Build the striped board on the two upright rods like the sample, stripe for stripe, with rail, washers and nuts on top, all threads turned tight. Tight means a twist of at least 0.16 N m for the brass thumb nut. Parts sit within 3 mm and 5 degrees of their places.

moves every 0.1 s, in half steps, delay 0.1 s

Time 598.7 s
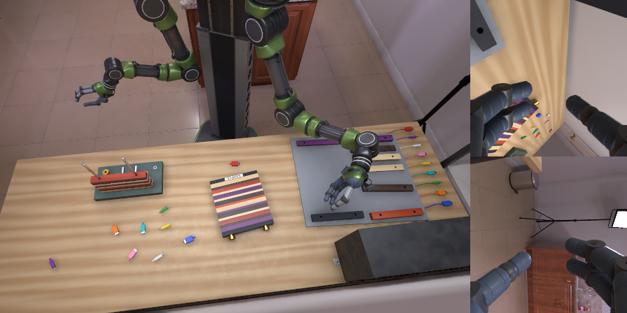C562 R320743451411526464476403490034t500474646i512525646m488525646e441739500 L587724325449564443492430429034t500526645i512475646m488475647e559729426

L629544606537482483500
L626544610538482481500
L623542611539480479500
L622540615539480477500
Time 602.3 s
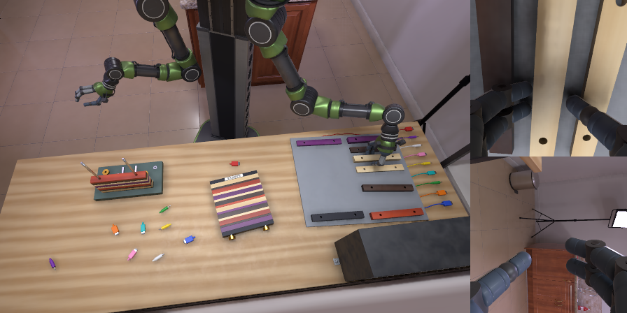C562 R320743451411526464476403490034t500474646i512525646m488525646e441739500 L653763388500600500507500400034t500526645i512475646m488475647e574726438

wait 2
Lt500495500i500504501m500506500
hold
Lt500495500i500504500m500506500
Lt500495500i500506500m500504500
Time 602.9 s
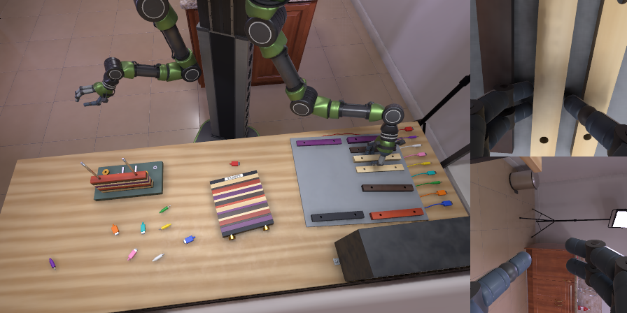C562 R320743451411526464476403490034t500474646i512525646m488525646e441739500 L652763388500600500507500400028t500523646i512477647m488479647e573726438

Lt500493498i500506498m500506498
Lt500486494i500511496m500512495
L497482501t500481491i500514494m500516493
L498452499t500483493i500513495m500514495
L484424484490506505500t500482493i500514495m500515495
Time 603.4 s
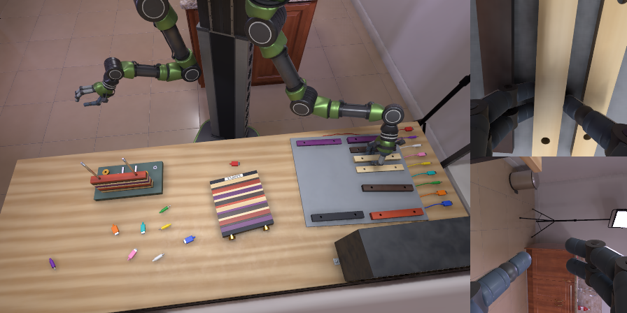C562 R320743451411526464476403490034t500474646i512525646m488525646e441739500 L652763388500600500507500400023t500520645i512480646m488481646e573726438

L456408454470518515500t500482493i500515495m500516494
L425404427450530523500
L404404409439538526500
L393406403435542525500
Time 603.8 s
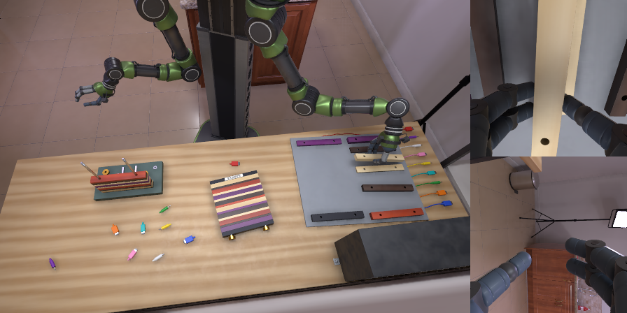C562 R320743451411526464476403490034t500474646i512525646m488525646e441739500 L646749381493599486499486401022t500520644i512480646m488481646e575725437

L388406401435542523500
L383408402437542519500
L381408403440540516500
L377410406441538514500
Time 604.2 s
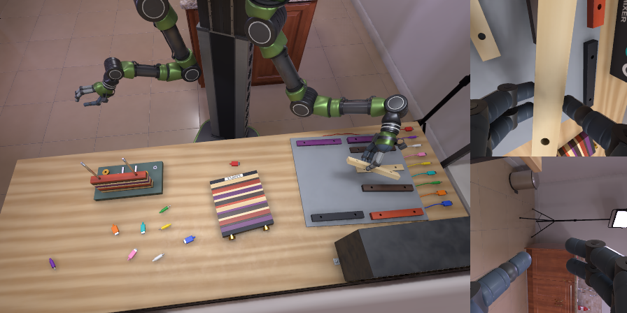C562 R320743451411526464476403490034t500474646i512525646m488525646e441739500 L628733363474586456480450416022t500520644i512480646m488481646e573726436

L375410407443534513500
L372414411445530513500
L372416411447526512500
L369418412452522511500
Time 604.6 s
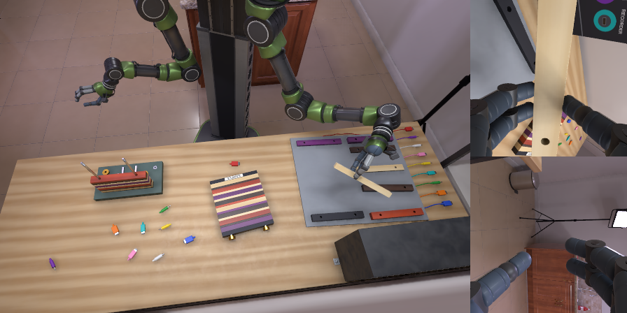C562 R320743451411526464476403490034t500474646i512525646m488525646e441739500 L606717346457565437469424443022t500520644i512480646m488481646e567728432

L367422413454520512500
L362424414458516513500
L360428415461512514500
L358432414466506514500
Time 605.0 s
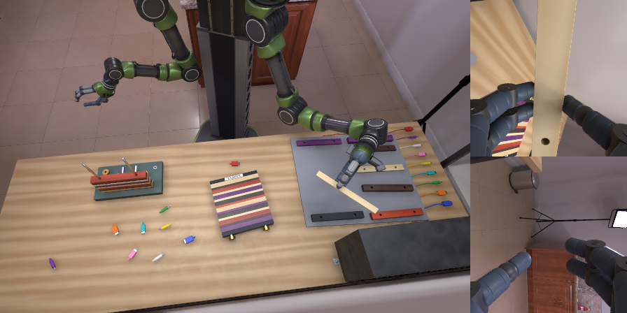C562 R320743451411526464476403490034t500474646i512525646m488525646e441739500 L583703330445543429469410470022t500520644i512480646m488481646e560730428

L357436416468502513500
L355440418470500513500
L352444419474496515500
L347448421478492514500
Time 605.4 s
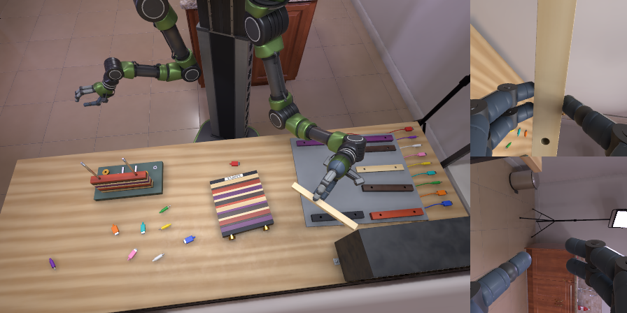C562 R320743451411526464476403490034t500474646i512525646m488525646e441739500 L559692315440524424476404488022t500520644i512480646m488481646e550731423

L345452423481488513500
L341456428485484512500
L338460431488480511500i500516494m500517494
L333464438492476510500
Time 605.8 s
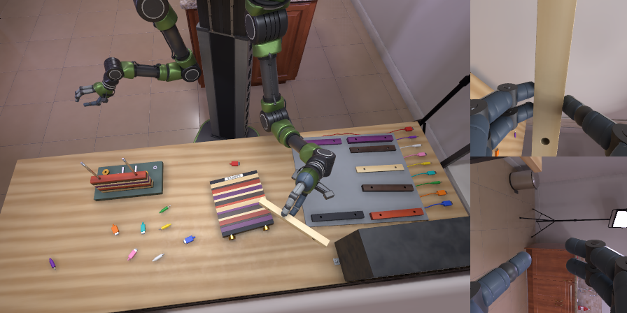C562 R320743451411526464476403490034t500474646i512525646m488525646e441739500 L532683300443511418484401498022t500520644i512480646m488481646e540732419

L331468443495472509500
L326472452499468508500
L322476464502462507500
L320480478508458507500
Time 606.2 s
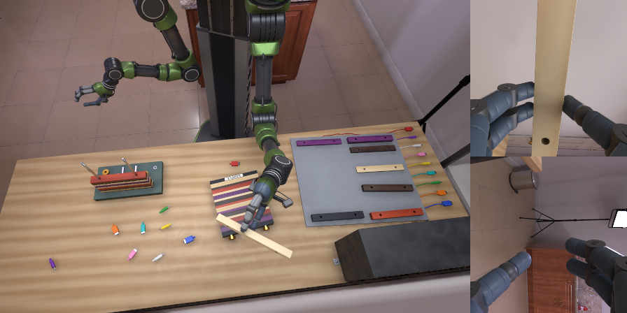C562 R320743451411526464476403490034t500474646i512525646m488525646e441739500 L500677288459505409490400499022t500520644i512480646m488481646e523731415

L321488493515454507500
L324498511525452506500
L325510532535452508500
L329524552546454509500
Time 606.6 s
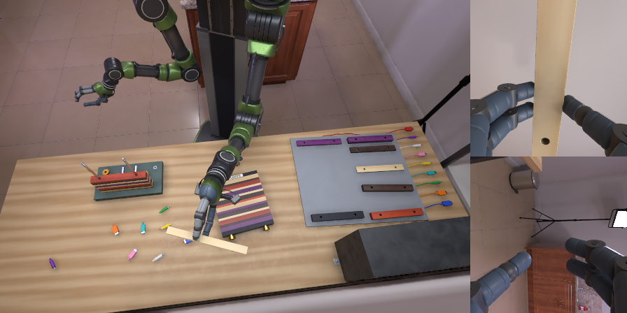C562 R320743451411526464476403490034t500474646i512525646m488525646e441739500 L473676285481511402495401490022t500520644i512480646m488481646e510729413

L335540569556458508500
L346546581564464509500
L355552593571472509500
L365552602575478508500
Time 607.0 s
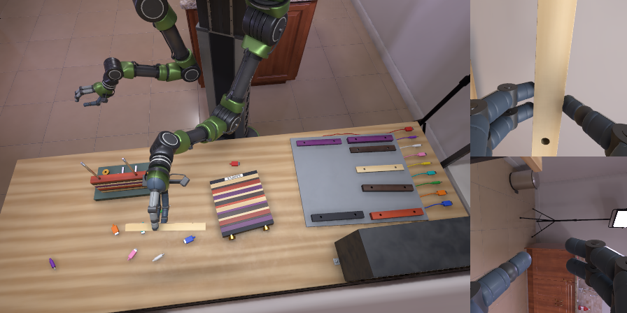C562 R320743451411526464476403490034t500474646i512525646m488525646e441739500 L444682295504539408507408461022t500520644i512480646m488481646e488720411

L371550609580486508500
L375540614582492508500
L380528620586498508500
L387514624588504508500
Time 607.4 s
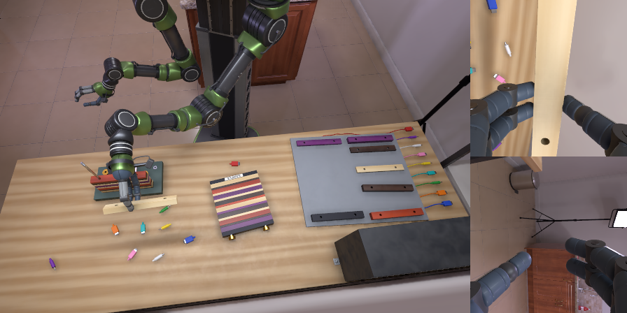C562 R320743451411526464476403490034t500474646i512525646m488525646e441739500 L418693316509580440517440422022t500520644i512480646m488481646e465702410

L394496627588510508500
L408484619582512508500
L427478598564510509500
L450482568544506508500
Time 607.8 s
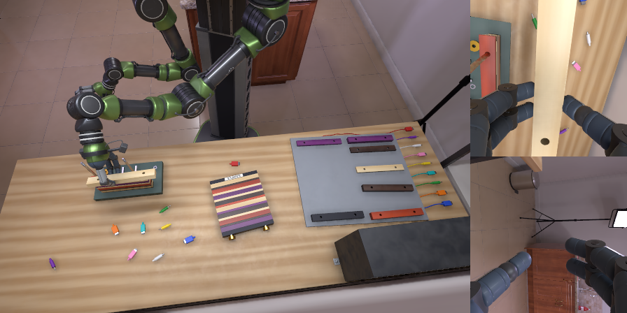C562 R319743451411526464476403490034t500474646i512525646m488525646e441739500 L401694335504598481515480403022t500520644i512480646m488481646e456687407

L473488535523504506500
L491494514
hold
hold
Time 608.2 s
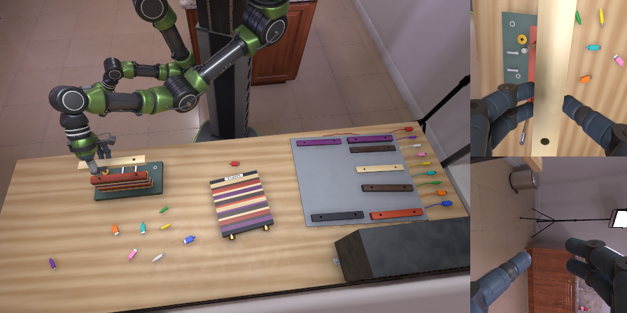C562 R320743451411526464476403490034t500474646i512525646m488525646e442739500 L394692345500600500512500401022t500520644i512480646m488481646e453679406

hold
L504498501
L506498502
L508498501
hold
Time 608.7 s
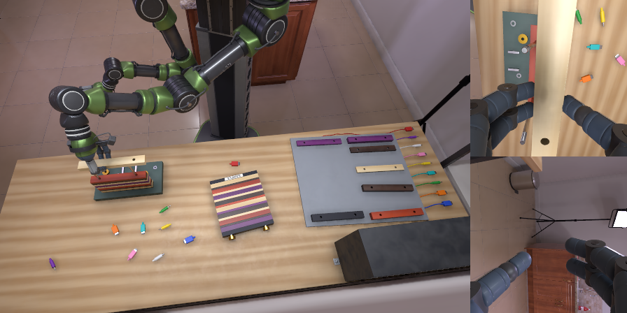C562 R320743451411526464476403490034t500474646i512525646m488525646e441739500 L394692345500600500512500401022t500520644i512480646m488481646e453679406

hold
hold
L481502513501500498500
L459508522
L438512534499502497500
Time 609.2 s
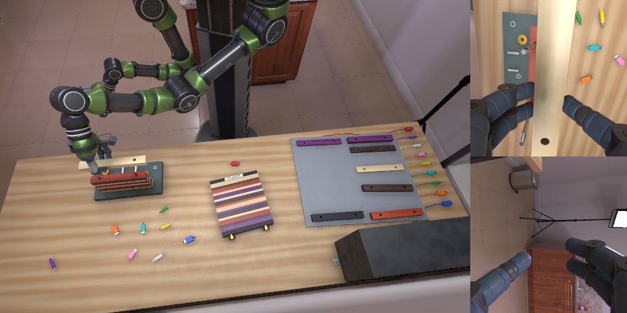C562 R320743451411526464476403490034t500474646i512525646m488525646e441739500 L393693345500600501512500401022t500520644i512480646m488481646e452677407

L431514536499502497500
L443516532499502497500
L461518521
L484524511
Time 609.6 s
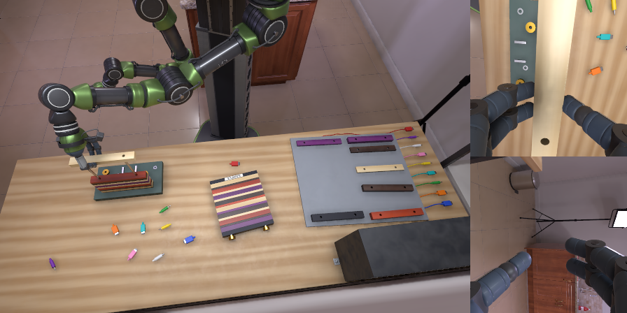C562 R319743451411526464476403490034t500474646i512525646m488525646e441739500 L381696350502600500511500401022t500520644i512480646m488481646e447671410

L496526505
L501528503
L503526503
L503526503
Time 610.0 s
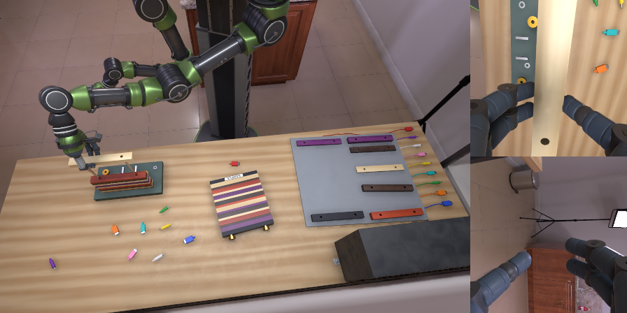C562 R320743451411526464476403490034t500474646i512525646m488525646e442739500 L380700351502600500511500401022t500520644i512480646m488481646e447672411

L503524503
L504518501
hold
hold
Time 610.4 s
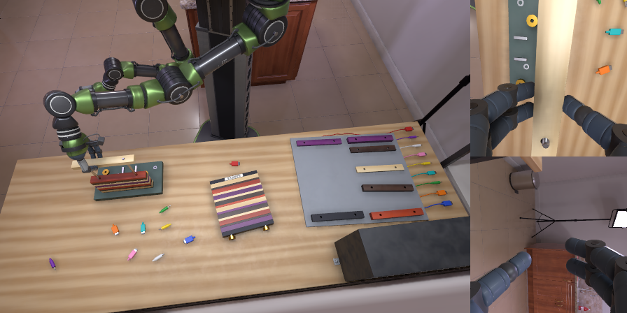C562 R320743451411526464476403490034t500474646i512525646m488525646e442739500 L380704351502600500511500401022t500520644i512480646m488481646e448674411

hold
hold
L504508501504500501500
L504522501506500502500
L504546499
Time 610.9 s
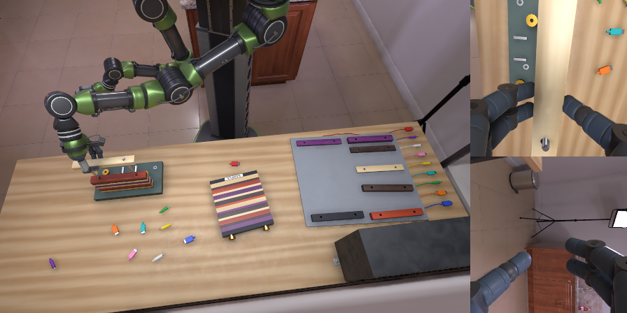C562 R320743451411526464476403490034t500474646i512525646m488525646e442739500 L380705351502600500511500401022t500520644i512480646m488481646e448674411

L504566501t500483493i500516493m500517493
L506586502
L504594501
L504586501
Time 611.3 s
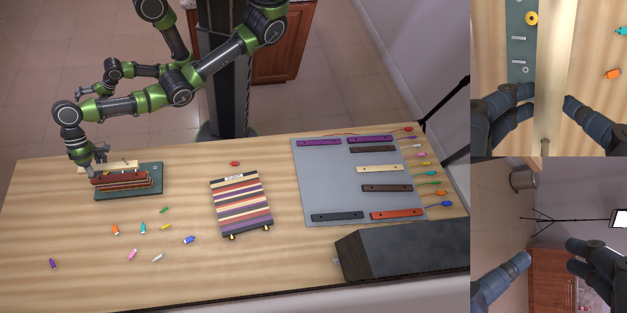C562 R320743451411526464476403490034t500474646i512525646m488525646e442739500 L380716351501600503511502401022t500520644i512481646m488481646e449678411

L504570501
L506550502
L503536503500500500500
L503518503
